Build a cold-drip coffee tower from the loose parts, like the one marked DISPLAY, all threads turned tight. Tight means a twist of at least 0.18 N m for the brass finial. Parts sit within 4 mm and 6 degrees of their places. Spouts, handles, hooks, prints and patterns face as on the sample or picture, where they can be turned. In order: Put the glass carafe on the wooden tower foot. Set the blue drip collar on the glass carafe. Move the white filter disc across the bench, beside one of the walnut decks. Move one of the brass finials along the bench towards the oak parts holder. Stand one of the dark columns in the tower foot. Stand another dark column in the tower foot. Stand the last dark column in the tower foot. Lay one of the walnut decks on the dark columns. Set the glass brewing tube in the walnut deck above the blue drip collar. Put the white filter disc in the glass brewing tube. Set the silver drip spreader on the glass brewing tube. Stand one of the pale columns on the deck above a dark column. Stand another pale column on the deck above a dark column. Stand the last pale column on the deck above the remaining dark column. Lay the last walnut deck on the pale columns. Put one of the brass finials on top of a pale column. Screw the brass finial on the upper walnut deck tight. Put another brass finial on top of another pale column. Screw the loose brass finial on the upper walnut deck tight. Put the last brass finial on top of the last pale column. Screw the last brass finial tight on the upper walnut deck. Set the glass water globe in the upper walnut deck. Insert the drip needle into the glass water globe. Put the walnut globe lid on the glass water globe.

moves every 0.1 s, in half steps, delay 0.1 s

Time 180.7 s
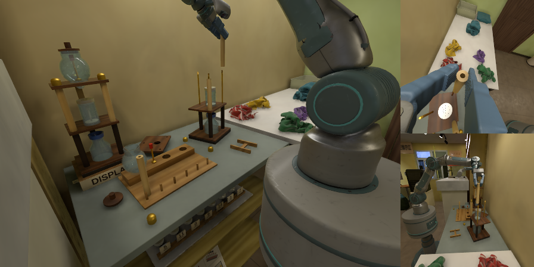C524 R531488504562564545560499420020e544445394

R497510503
R502508500
hold
hold
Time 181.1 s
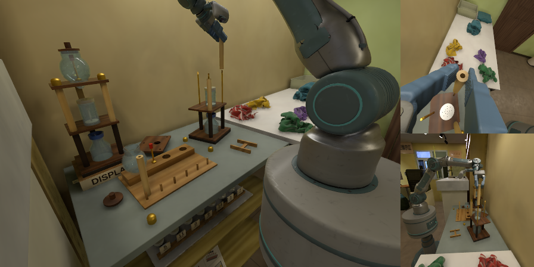C524 R530490506562564546560499420020e542446396

hold
R501498498
R501500498
R501502498
R503504497
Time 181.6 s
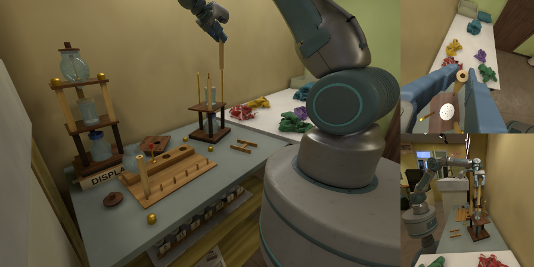C524 R530491506562564546560499420020e542447396

R503506497
R501506498
R502506500
R502506500
